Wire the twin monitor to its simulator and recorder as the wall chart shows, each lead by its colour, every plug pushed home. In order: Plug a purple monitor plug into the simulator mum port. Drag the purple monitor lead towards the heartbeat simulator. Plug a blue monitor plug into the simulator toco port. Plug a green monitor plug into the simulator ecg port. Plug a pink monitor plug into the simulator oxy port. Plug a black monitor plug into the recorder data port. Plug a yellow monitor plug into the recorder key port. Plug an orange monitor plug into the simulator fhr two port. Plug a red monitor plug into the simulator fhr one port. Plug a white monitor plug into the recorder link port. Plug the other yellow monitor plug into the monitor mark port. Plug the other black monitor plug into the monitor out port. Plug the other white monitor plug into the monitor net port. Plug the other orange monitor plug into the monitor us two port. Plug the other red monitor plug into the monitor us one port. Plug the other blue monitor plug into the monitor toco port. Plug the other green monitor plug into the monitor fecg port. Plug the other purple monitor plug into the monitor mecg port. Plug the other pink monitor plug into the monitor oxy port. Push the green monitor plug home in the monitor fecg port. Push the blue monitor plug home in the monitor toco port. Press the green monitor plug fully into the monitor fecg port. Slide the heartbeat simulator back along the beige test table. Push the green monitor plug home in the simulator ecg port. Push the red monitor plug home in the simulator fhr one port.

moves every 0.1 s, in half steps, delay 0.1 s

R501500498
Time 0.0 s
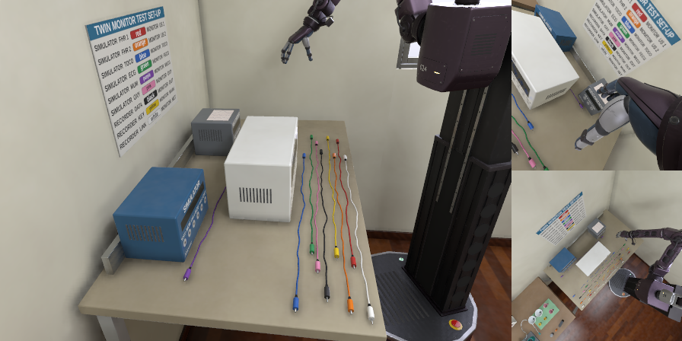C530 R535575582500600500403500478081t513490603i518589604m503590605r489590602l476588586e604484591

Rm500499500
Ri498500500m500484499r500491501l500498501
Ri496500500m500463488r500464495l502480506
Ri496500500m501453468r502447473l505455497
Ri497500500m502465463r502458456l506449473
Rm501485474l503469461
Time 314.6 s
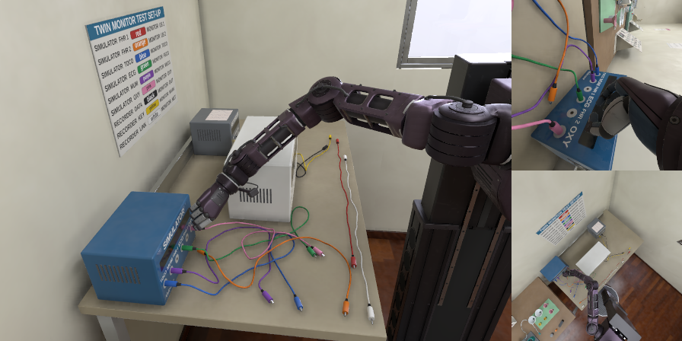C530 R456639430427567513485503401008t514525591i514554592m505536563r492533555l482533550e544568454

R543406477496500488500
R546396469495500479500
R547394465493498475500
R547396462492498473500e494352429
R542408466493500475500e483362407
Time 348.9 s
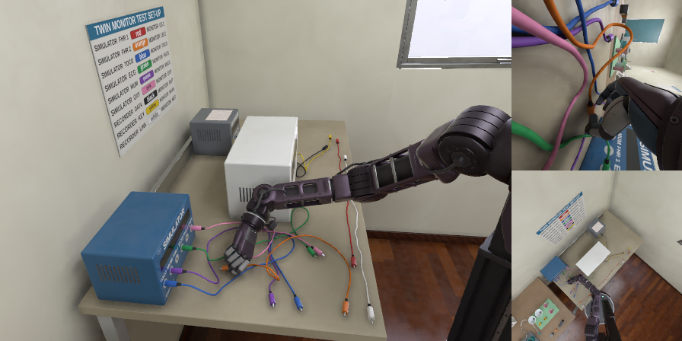C530 R475667413426566486519500402011t514523590i515556592m505537562r492534555l482533550e564621433

hold
hold
Rt500505500i500495500
hold
Ri501495500
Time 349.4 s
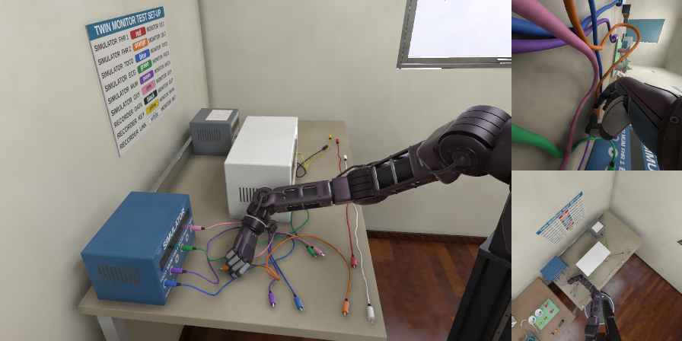C530 R475668413426566486518499402007t514526590i515554592m505537562r492534555l482533550e564621433

R500500500i501495500
Ri501495500
Rt500501500i500495500
Rt501501499i501496498l500500499
Rt502510494i502490493m500500498r500500498l501500498
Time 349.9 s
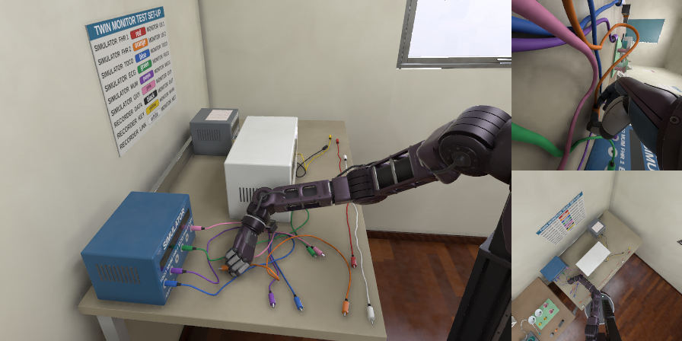C530 R474668413426566486518500402004t514527591i515549592m505537562r492534555l482533550e564621433

Rt503517489i504484488m500500497
Rt503518489i504483488r500500497l501500498
R501498498t503520489i504482488m500500497l501500498
R501484498t503520488r500500498
R501464498t502518489i504483489m500500497r500500498l500500498e506492509
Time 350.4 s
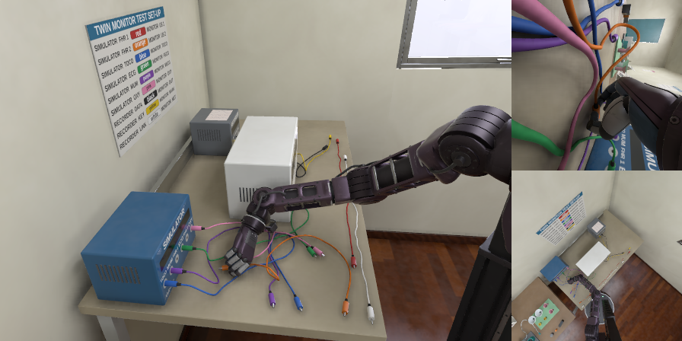C530 R474667413426566486518500402003t515528590i515549592m506537558r492534552l483533547e564620434

R501442498t502514492i503487492r500500498l500500498
R500428497t501509495i502491495m500500497r500500498
R493424503500502500500r500500498l500500498
R485430511500506500500m500500498r500500498
R471456524497514500500m500501498r500501498l500501499
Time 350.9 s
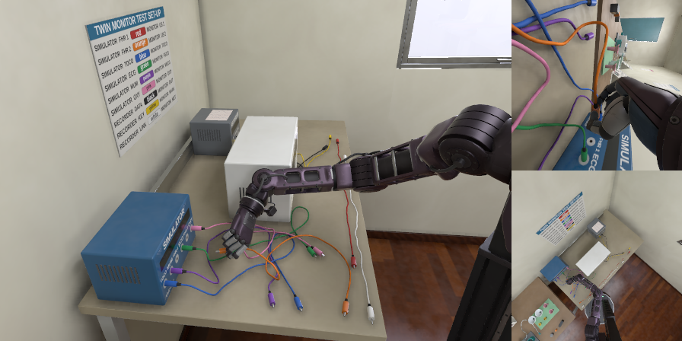C530 R473650414426566488516500401003t515528590i517549592m506537554r492534549l482533544e565614440

R460482533496522499500l500501499
R453498538497524498500
R452500540497524498500t501510495i501490494r499501499l500501499
R452500540498524499500t501512494i501488493
R456504538498524499500t502514492i501486491
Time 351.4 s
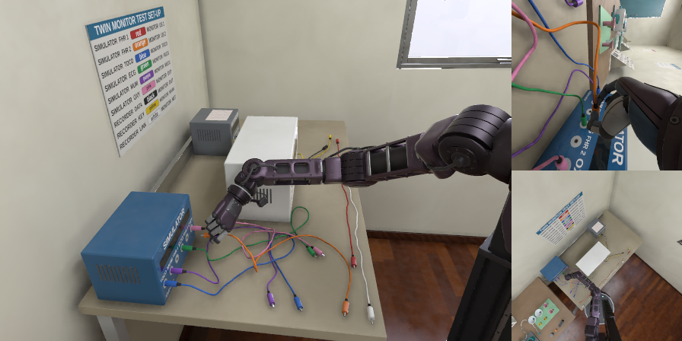C530 R461649425426567500496496400003t514528590i518548592m506538553r491535547l482534543e557611438

R465520529498520499500t503516491i501485490r500501499l500501500
R477536518498512499500t504518490i503483488
R490540507500506500500t504520488i504481486
R497534500
R502520497t503518489i504483488
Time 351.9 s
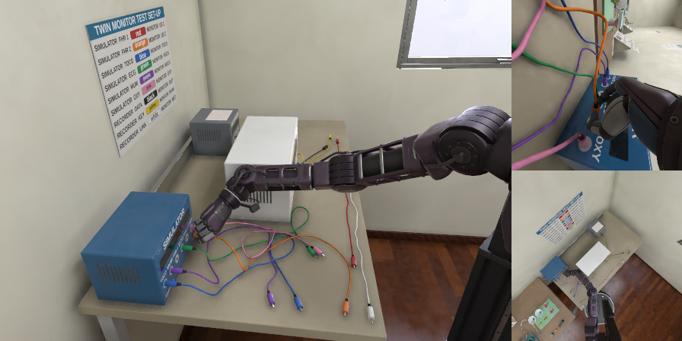C530 R455657430427568507486495401003t515528590i515549592m506538553r491536547l482535543e551612433

Rt502514492i503487492m500500499
Rt501509495i502491495r500501499l500500499
Rr500501500
hold
Rm500500501l500500501
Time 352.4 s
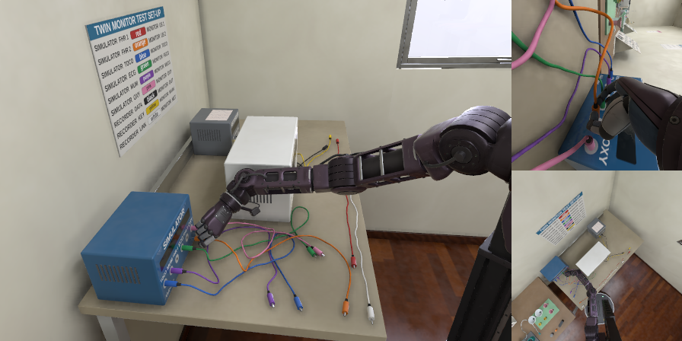C530 R455657430427568507486495401003t514528590i517549592m506538552r492537546l481535542e551612433

hold
R503496500
hold
hold
hold
R493498500500498503500
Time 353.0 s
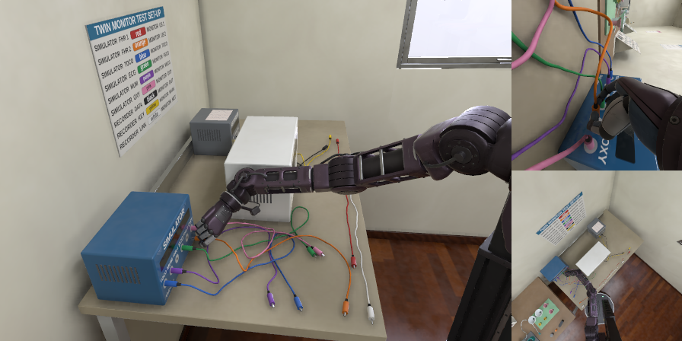C530 R456657430427568507486495401003t514528590i517549592m506538553r491537547l481536543e551612433

R486496502500494507500
R484496498
R489498495
R490498493
R492498494
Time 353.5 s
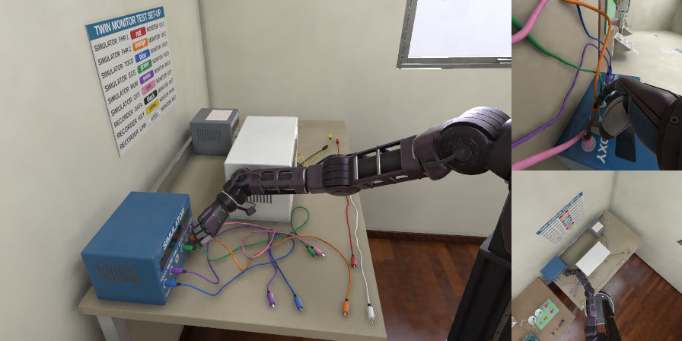C530 R452657430424565505489495401003t514528590i517549592m506538553r491537547l481536543e546611430

R492498497
R493498500t502511495i501489494l501500500
R494498501t502513493i501487492
R493498500t502515492i500486490
Rt502517491i500484489
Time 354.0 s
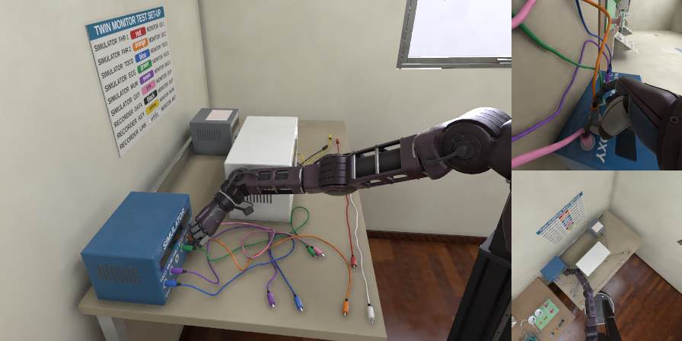C530 R451657430424565505489495401003t516528590i518548592m506538553r492537547l482536543e543610428

Rt502519489i502483488
Rt502520488i503482487
Ri504482488
hold
R494498501
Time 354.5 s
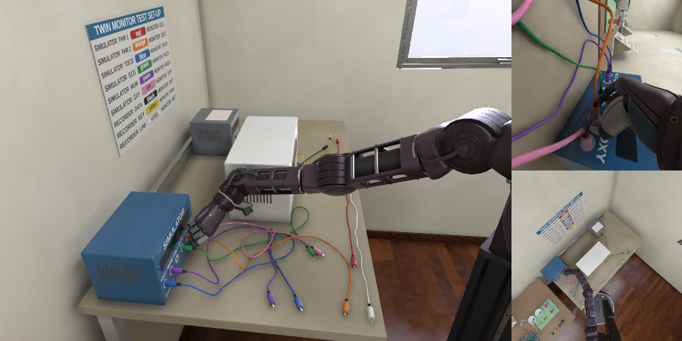C530 R451657430425565504490495401003t516527590i516548591m506538553r492537547l482536543e543609428

R493498503
R490498503
R490498503503502500500
R490498503516502499500
R490498503524502497500
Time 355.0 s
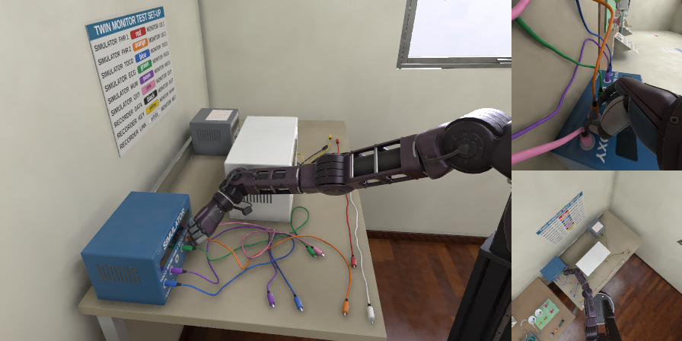C530 R450657430425566506489496401003t518528590i515549592m506538553r492537547l482536543e542609428

R490498503507500500500
R490498503486500502500
R489498502496502502500
R489500502516502499500t498519489i504481487
R492500504506502499500
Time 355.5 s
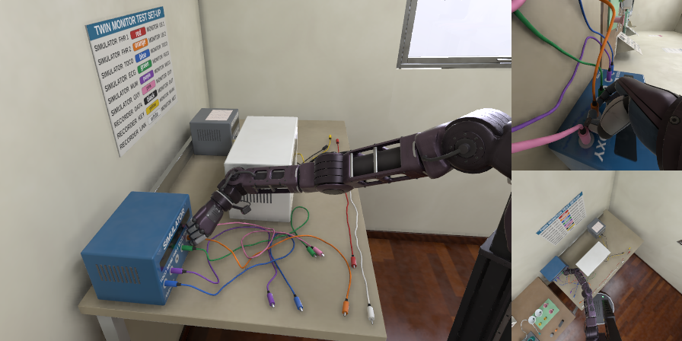C530 R449657430425565509489502401003t519528590i515549592m506538553r492537547l482536543e542608428

R492500504486502502500
R490500503494502501500
R487500501516500499500
R487500501514500498500
R489500502500502500500
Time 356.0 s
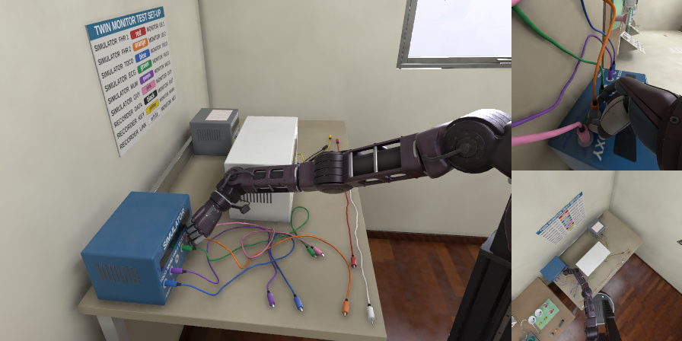C530 R449657431425566511490505401002t518529590i516550591m506538553r492537547l482536543e541607427

R492500501494502501500
R496500499
R500500497
R501500496
R501500496
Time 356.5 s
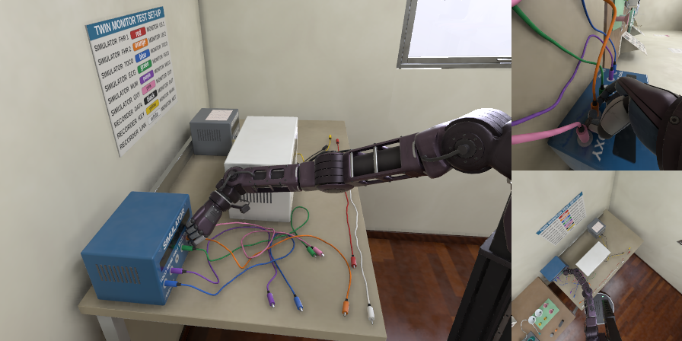C530 R449657431425566510489503401003t518529590i516549592m506538553r492537547l482536543e542608428

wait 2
Rt500515491i503485490
Rt500505497i501494497
R501502498t500499500i500501500
Rt500497500i500503500
Rt500496500i500504500
hold
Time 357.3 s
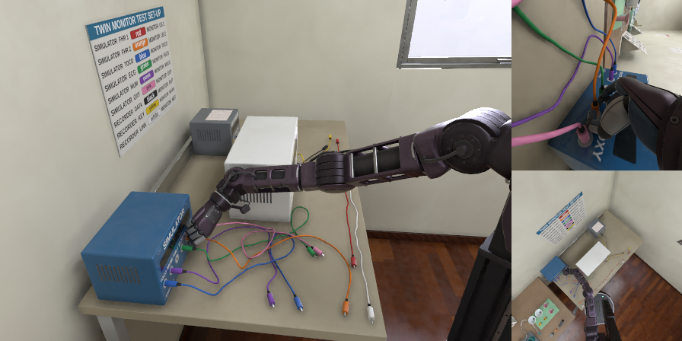C530 R449657430425566510489503401005t518527590i515551592m506538553r492537547l482536543e542608428

Rt500497501
R501500498t500497501
R501498498t500496502i500502501
R501486498i499503501
R504472498t499496501
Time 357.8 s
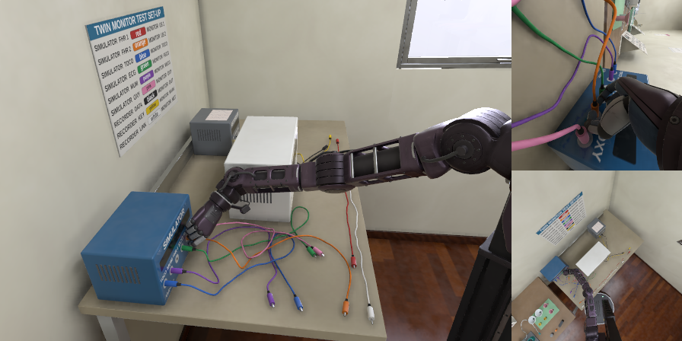C530 R449657430425566510489503401007t518526590i515552592m506538553r492537547l482536543e543608429

R511460498i500501500e525502523
R521452495t498501500m500499504r500500502l500500502e534502529
R525456493t498502500m500498506r500498504l500498504e537498531
R522466493t498502500i500499500m500499506r500497506l501497504e530492526
R515482496m500500505r500499503l501498504
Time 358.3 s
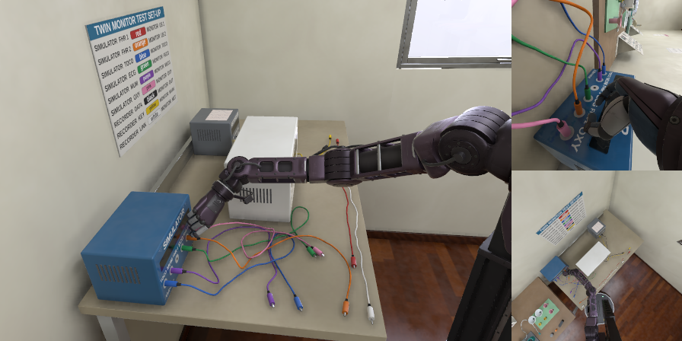C530 R452647430425566510489503401009t516524591i515554592m506536557r492535550l482534545e551607437

Rt499501500m500501504r500500502l500500502
Rr500500502l500500502
hold
Rr500500502
Rr500500501l500500501
R503492502499504502500t499497500i499503500
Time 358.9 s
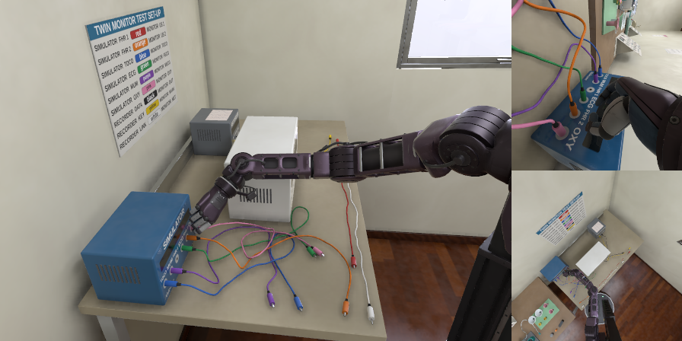C530 R454645430425566510489503401007t515525591i515553592m506537562r492535555l482533549e552607438

R509478511499510502500r500499501
R515462523500518500500
R520448534500526500500t500499500
R526436543500532500500
R530422551500540500500
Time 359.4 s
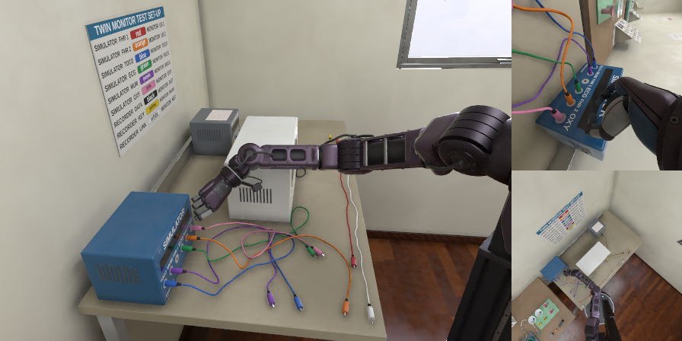C530 R457635438428566523471502404012t514522591i514556592m506537562r492534556l482533550e560603445

R532414555499544502500e545472534
R531414556499544502500
R527422551500540500500
R522434542500534500500
R517450534500528500500
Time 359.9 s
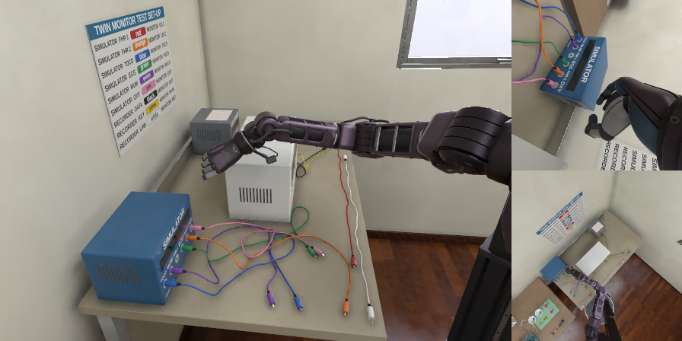C530 R465615452440565546440501420012t514522591i514556592m506537562r492534556l482533550e568597451

R513464524500520500500
R508476513500512500500
hold
hold
hold
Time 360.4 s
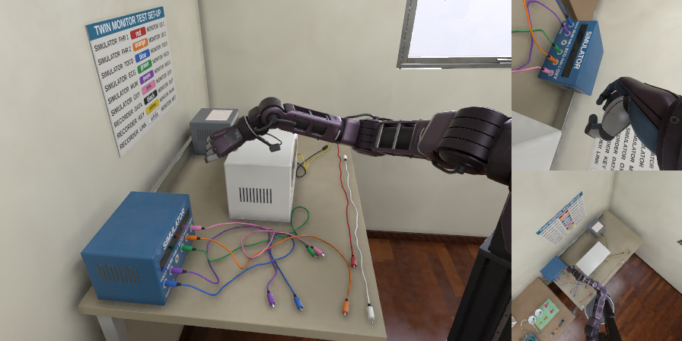C530 R467610456445566552432501427012t514522591i514556592m506537562r492534556l482533550e569597452

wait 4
B498498497
R500500497 B491491489
B480481477
B469472466
B461465456
